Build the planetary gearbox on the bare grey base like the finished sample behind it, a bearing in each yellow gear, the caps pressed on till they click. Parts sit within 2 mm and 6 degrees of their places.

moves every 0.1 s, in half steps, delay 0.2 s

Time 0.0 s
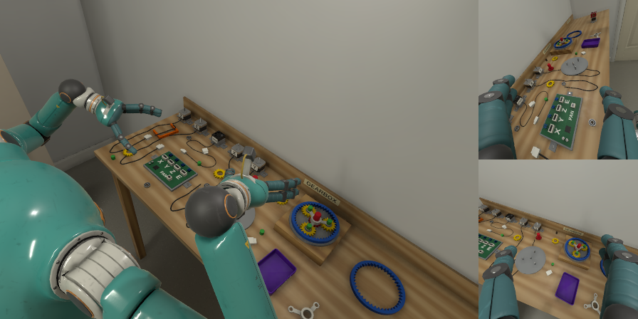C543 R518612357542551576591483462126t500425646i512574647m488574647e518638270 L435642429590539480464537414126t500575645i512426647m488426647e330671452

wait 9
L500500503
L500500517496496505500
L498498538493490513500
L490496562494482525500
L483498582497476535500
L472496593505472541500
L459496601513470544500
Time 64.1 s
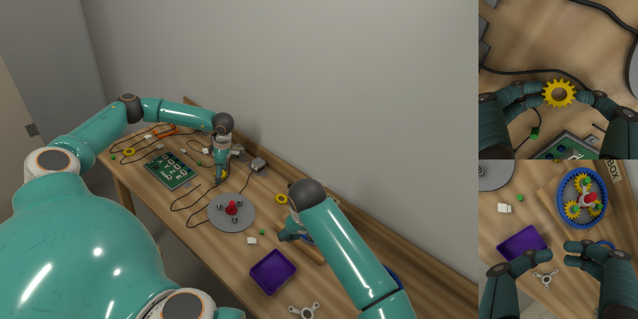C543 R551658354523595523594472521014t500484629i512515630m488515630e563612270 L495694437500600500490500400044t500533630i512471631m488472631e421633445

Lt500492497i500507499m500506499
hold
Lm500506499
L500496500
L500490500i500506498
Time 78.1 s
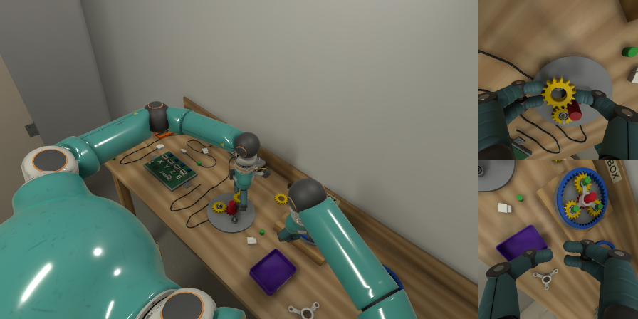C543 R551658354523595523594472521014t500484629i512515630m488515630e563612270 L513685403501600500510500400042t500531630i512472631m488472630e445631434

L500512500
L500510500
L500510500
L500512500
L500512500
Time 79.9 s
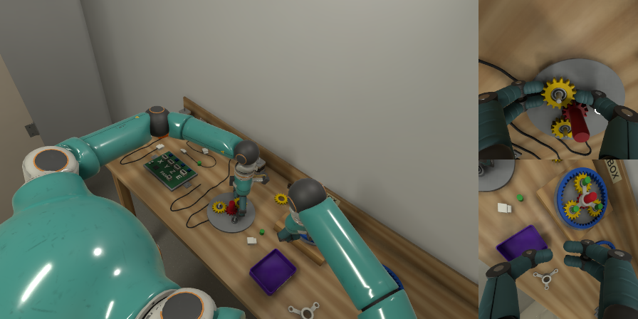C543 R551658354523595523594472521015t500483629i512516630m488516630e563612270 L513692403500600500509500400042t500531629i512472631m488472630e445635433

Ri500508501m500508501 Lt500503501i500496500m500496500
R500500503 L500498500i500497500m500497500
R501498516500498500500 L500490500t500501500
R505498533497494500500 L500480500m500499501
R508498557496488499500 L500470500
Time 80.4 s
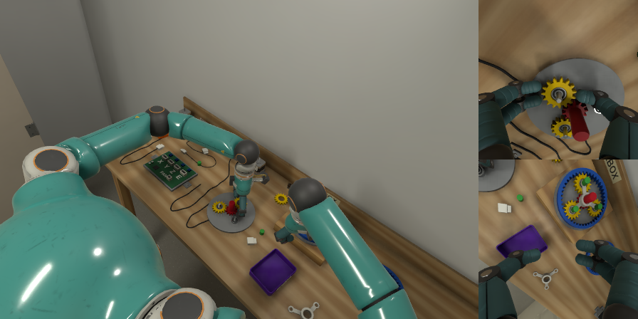C543 R551658354523595523594472521049t500466631i512532632m488532632e563612270 L513692403500600500509500400048t500534630i512469631m488469630e445634433

R507500579493486500500 L499460502500500497500
R507510593490482500500 L498444503503494485500
R505520602489480502500 L490430510507488473500
R502532603488480503500 L468428534512484462500
R500542599488478506500e484518602 L447436560518482458500
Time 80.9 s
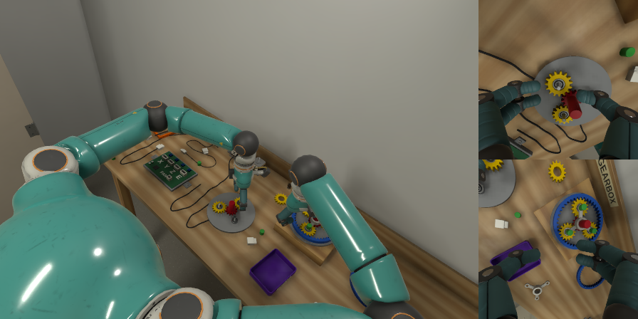C543 R552659371520596520591474533050t500466631i512533632m488533632e566616289 L513682403505600501511500401049t500534630i512468631m488468631e443630435

R498554595487478508500e477522597 L434454578520480458500
R496562588487480508500 L432468584521480461500
R493572581486482509500 L431478586519480470500
R492572573487482511500 L430478587517480480500
R491566557487484511500 L430482587510478493500
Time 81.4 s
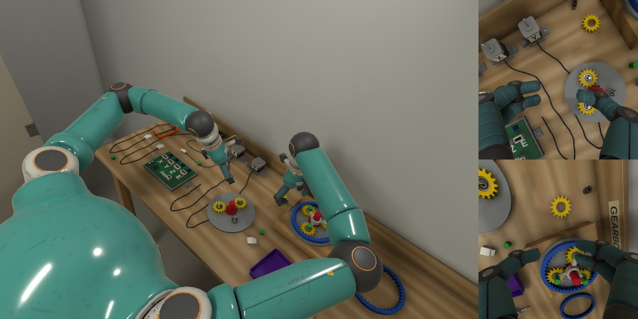C543 R552672397510599510583486553050t500466631i512533632m488533632e561623318 L500667420539590521530509405049t500534630i512468631m488468631e414624446

R492552541491490509500 L431482589506478499500
R496534526496494505500 L433480590505478504500e424472490
R498518513499496502500 L435482587505478506500e438474487
R501508506 L445484574504482505500e448480487
R500504503500500500500 L455488559502486504500e461488489
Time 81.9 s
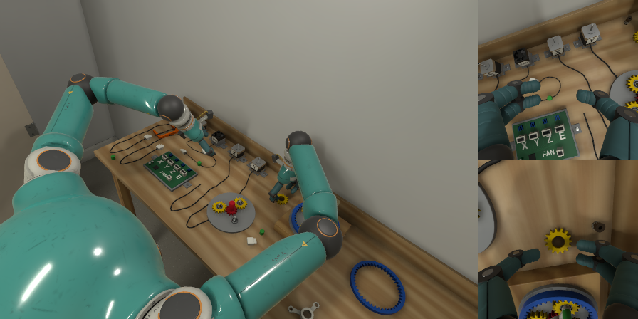C543 R549687411500600501577500564050t500466631i512533632m488533632e551631336 L481661445540583538549515414049t500534630i512468631m488468631e387619447

L471490541500490500500e470488491
L484496523
L492496511500498500500
hold
L500500500
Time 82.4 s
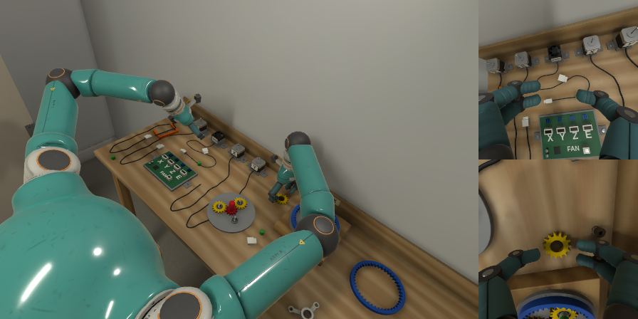C543 R549688412500600500576500565050t500466631i512533632m488533632e550631337 L470658459534584543558517420049t500534630i512468631m488468631e376615444

hold
hold
R501506498
R500512497
R498518499500498500500
R498520499
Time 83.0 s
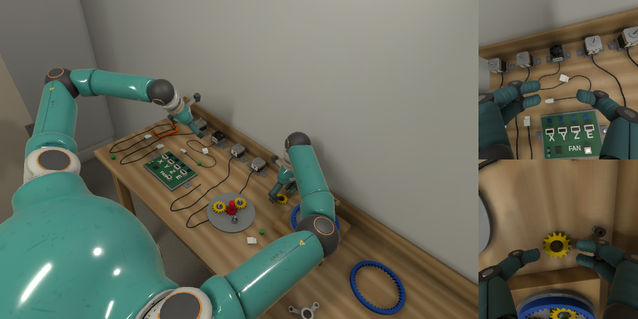C543 R549689412500600500576500565050t500466631i512533632m488533632e550632337 L470658459533584543558518421049t500534630i512468631m488468631e376615444

R500520500
R500516500
R500512500
R500508500
hold
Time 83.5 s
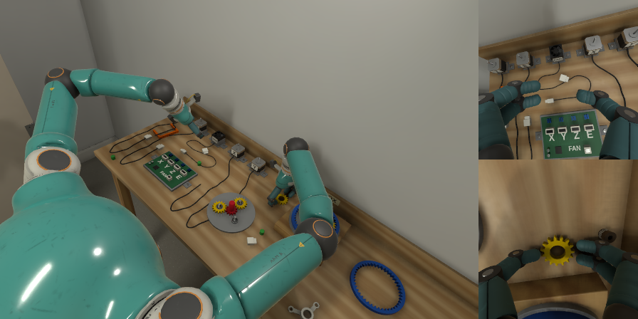C543 R549693412500600500576500565050t500466631i512533632m488533632e550634336 L470658459533584543558518421049t500534630i512468631m488468631e376615444

hold
Rt500505499i500495499m500495499
R498500499
hold
R500500500t500498500i500499499m500499499
Rt500500499i500497499m500497499
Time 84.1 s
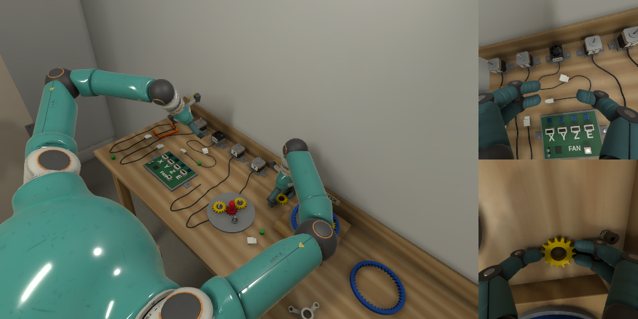C543 R549694412500600500576500565044t500469630i512530631m488530631e550635336 L470658459533584543558518421049t500534630i512468631m488468631e376615444

Rt500503499i500495498m500495498
Rt500506498i500495498m500495498
hold
Rt500508497i500494499m500494499
hold
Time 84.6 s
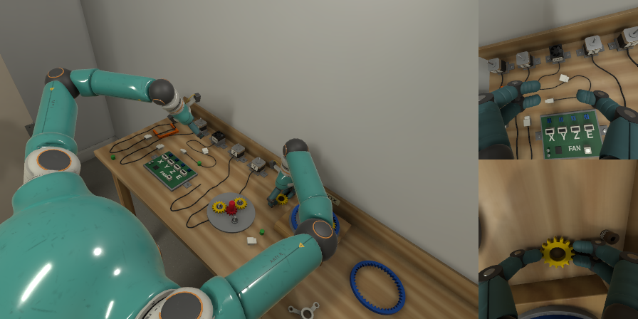C543 R549694412500600501576500565042t500469630i512528630m488528630e550635336 L470658459533584543558518421049t500534630i512468631m488468631e376615444

R500498500
R500494500
R500490500
R500484500
R500476500501500498500
